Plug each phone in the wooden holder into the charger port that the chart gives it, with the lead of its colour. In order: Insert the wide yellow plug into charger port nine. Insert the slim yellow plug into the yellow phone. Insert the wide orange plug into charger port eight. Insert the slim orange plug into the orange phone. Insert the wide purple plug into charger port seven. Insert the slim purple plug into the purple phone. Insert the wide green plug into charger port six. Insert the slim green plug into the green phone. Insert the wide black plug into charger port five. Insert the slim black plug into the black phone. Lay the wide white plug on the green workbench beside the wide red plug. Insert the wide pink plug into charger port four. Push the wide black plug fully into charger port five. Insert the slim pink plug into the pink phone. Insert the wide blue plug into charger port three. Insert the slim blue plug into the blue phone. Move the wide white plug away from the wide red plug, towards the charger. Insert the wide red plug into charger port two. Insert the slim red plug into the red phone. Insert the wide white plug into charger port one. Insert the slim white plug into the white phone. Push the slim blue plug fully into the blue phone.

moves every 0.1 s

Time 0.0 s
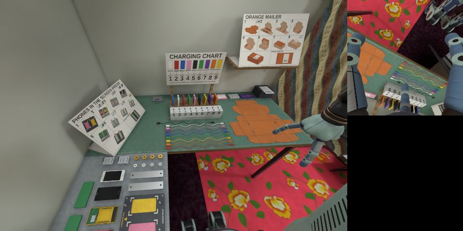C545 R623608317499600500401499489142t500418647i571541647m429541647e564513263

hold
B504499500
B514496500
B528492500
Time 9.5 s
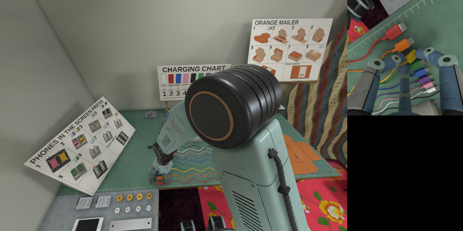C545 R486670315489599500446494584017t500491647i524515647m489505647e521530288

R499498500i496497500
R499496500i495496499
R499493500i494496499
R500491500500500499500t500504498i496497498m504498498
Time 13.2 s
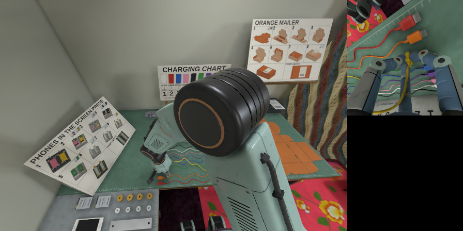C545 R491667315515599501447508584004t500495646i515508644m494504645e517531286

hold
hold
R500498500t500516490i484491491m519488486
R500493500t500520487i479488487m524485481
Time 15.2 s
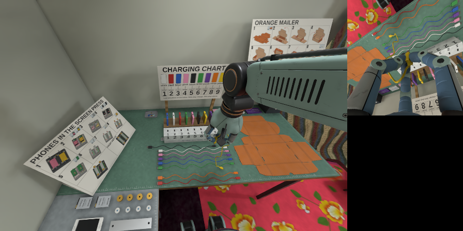C545 R545596318502600503445498584002t500496645i514508643m495504645e553509233

R555473504
R557474505
R557479509
R558485513
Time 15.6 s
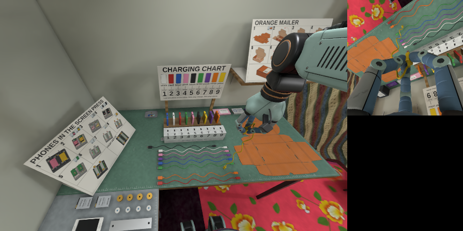C545 R569585320501600503445498584002t500496645i514508643m495504645e547509235

R559492519
R558497523
R558500524
R556501524
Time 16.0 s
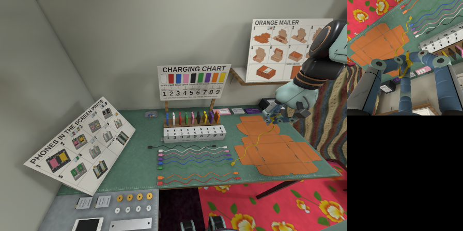C545 R594582329502600503445498584002t500496645i514508643m495504645e551510251

R552501523
R549501521
R544502519
R539502517
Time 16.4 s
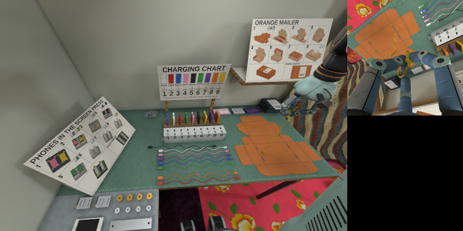C545 R614582337502600503445499584002t500496645i514508643m495504645e562514266

R534501515
R529501513
R525501511500500499500
R521501509
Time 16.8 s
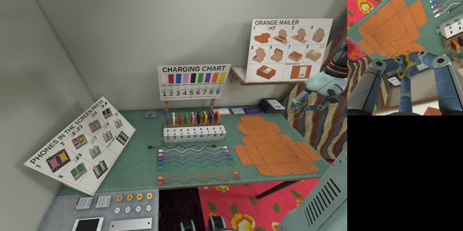C545 R627582343502600503445499584002t500496645i514508643m495504645e571519275

R516500507
R512501505
R505509503
R498518501
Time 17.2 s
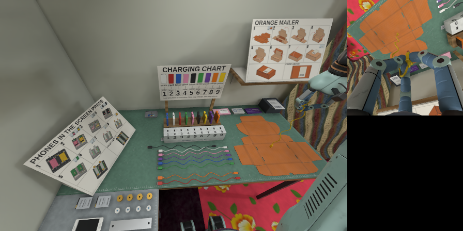C545 R633584346503600503445499584002t500496645i514508643m495504645e575521278

R491524500
R484526499
R475523499
R465521498
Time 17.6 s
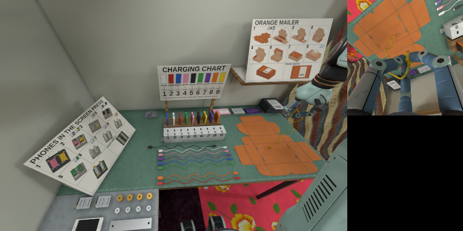C545 R626595345503600503445499584002t500496645i514508643m495504645e571519276

R456524498
R449529499
R448533500
R452534503
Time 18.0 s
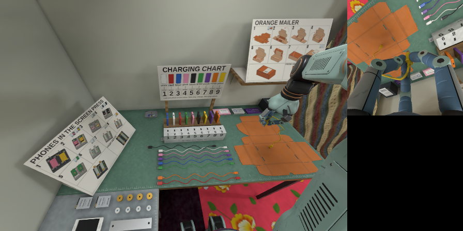C545 R606607345504600503445500584002t500496645i515508643m495504645e563516272

R454537509
R457538518
R464535531
R472529542
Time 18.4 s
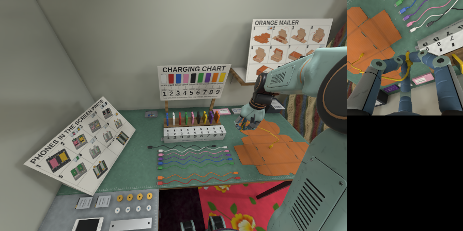C545 R587623353504600502446500584002t500496645i515508643m495504645e560519280

R478526549
R481525551
R486527540
R493529524
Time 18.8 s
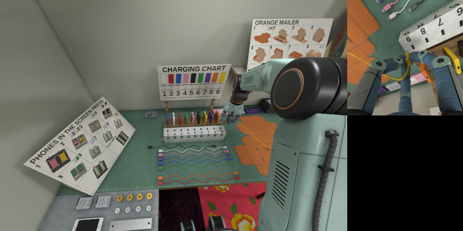C545 R579635372503600501446501584002t500496645i515508643m495504645e560531296

R498526511
R500519503
R500510500
hold
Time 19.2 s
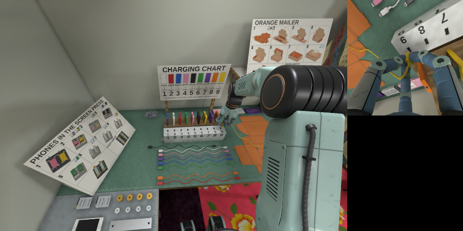C545 R578643375503600502445500584002t500496645i515508643m495504645e561535301

hold
R501500500
hold
hold
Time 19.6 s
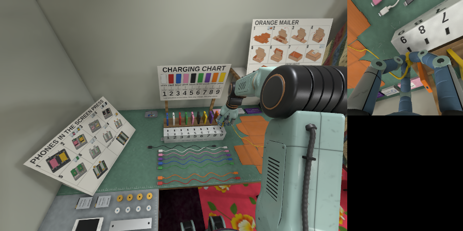C545 R578643375503600502445500584002t500496645i515508643m495504645e561535301

R499505501499500499500
R499509502498501498500
R499509502
R500506501
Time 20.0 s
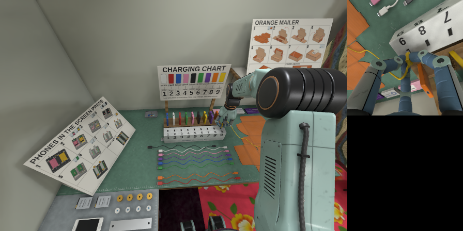C545 R578646376505600501446502584002t500496645i515508643m495504645e561537303

R500504500
R500503499
R500503500
R500503500
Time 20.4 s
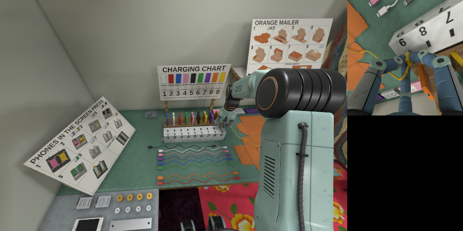C545 R578648376505600501446502584002t500496645i515508643m495504645e561538304

hold
hold
R500503500500495500500
R500505500500491499500
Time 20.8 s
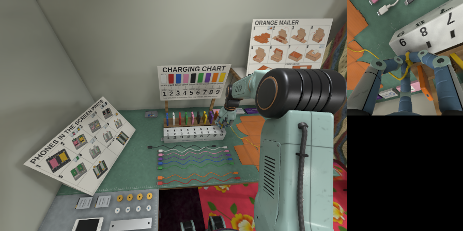C545 R578648376505600501442502582002t500496645i514508643m495504645e561538304

R500505500500491499500
R500504500500493500500
R500505500499503500500
R500505499499513500500
